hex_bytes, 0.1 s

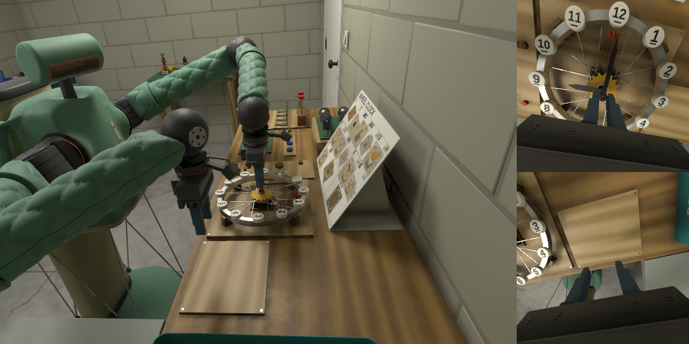R -155 415 554, 0 100 0, -8 0 -100, 45. L -35 472 804, 0 100 0, -11 0 -99, 14. Base. Camera 559, -4 48 88, 100 8 0

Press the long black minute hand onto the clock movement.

80080080080080080097C800800800800800800FEC800800800
